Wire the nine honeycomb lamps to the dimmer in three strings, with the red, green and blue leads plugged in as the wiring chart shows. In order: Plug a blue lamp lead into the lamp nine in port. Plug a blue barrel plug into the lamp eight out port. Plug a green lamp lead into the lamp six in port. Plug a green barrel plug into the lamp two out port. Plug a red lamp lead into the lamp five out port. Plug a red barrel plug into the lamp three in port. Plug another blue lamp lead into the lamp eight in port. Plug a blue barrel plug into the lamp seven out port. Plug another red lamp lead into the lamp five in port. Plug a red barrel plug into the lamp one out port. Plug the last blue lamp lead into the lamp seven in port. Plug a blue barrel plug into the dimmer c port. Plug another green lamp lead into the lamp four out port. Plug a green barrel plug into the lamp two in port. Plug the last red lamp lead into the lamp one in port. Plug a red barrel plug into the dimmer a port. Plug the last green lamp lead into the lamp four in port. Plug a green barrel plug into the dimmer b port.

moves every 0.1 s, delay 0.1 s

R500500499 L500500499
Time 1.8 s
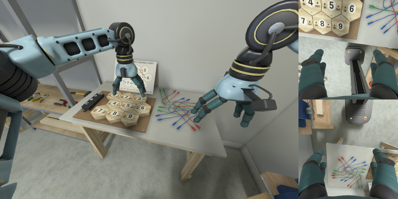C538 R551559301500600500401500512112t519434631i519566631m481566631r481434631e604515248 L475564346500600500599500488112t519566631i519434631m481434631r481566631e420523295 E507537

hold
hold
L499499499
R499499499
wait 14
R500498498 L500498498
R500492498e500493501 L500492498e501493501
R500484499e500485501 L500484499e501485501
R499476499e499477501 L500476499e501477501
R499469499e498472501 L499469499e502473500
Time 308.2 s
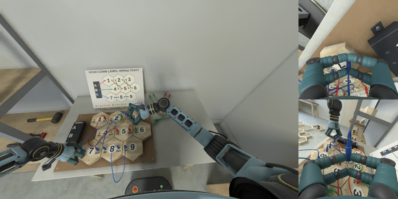C549 R466623325405527484476470592005t519490608i519511608m481505607r481495607e570609277 L402655287517597517423502564000t519504610i519493610m481492609r481509609e371556220 E495548

Lt500514499i500487499m500489500r500511500
Lt500511500m500490501
L501499499i500494500
L501496499m500498500
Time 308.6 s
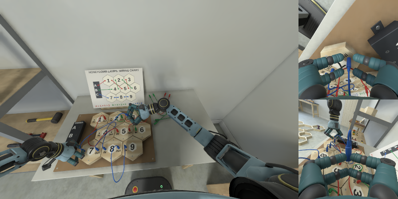C549 R466623325405527484476470592005t519490608i519511608m481505607r481495607e569609277 L402655287517597518423501564021t519519609i519482609m481481609r481519609e371556220 E495548

L501491499
L501481499
L501469499
L506454502502500499500e504495475
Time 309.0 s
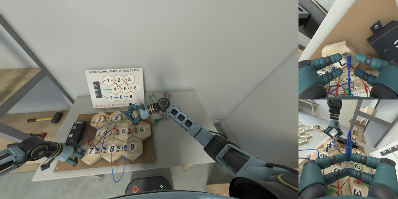C549 R466623325405527484476470592005t519490608i519511608m481505607r481495607e569609277 L402651287517597518423501564023t519520609i519480609m481480609r481520609e371555216 E495548

L514442505506498496500e507496470
L526436511508497495500e506500475
L538438517509497494500
L546443524509497494500
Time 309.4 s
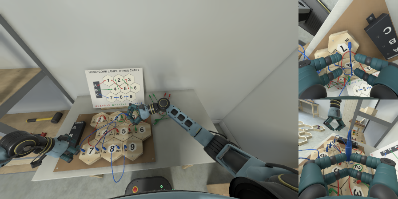C549 R466623326405527484476470592005t519490608i519511608m481505607r481495607e569609277 L405635289519596523422500563023t519520609i519480609m481480609r481520609e373554209 E495548

L551449531509498494500
L555455536509498494500
L558460538508498494500
L562465537508498494500
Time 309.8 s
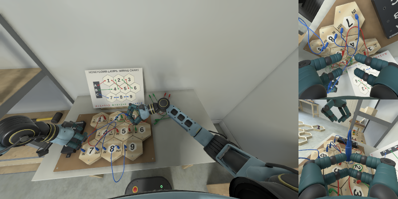C549 R466623326405527484476470592005t519490608i519511608m481505607r481495607e569609277 L421617299524591533420499560023t519520609i519480609m481480609r481520609e371555215 E495548

L566469534508497494500
L570474529509497494500
L574480524510497493500e512498573
L569488517510498493500e515499564
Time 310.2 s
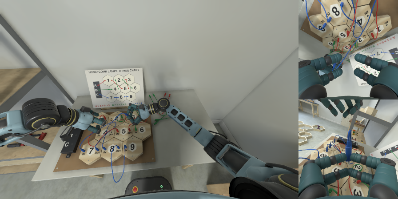C549 R466623325405527484476470592005t519490608i519511608m481505607r481495607e569609277 L445605312528586542418499557023t519520609i519480609m481480609r481520609e372554243 E495548

L556495509509498494500e515500548
L537500502507499495500
L520501499
hold
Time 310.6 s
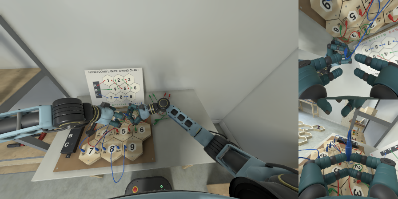C549 R466623325405527484476470592005t519490608i519511608m481505607r481495607e569609277 L462603316532580551417498555023t519520609i519480609m481480609r481520609e375554255 E495548

hold
hold
hold
hold
hold
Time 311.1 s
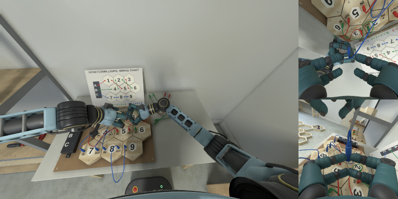C549 R466623325405527484476470592005t519490608i519511608m481505607r481495607e569609277 L463604316533579552417499555023t519520609i519480609m481480609r481520609e376555256 E495548

L500500499
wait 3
L502507502
L504515504500499501500
L506524508
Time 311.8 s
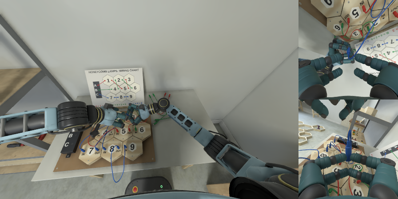C549 R466623325405527484476470592005t519490608i519511608m481505607r481495607e569609277 L463606317533579552416499555023t519520609i519480609m481480609r481520609e376556257 E495548

L507528509
L506525509
L505520506
L503512504
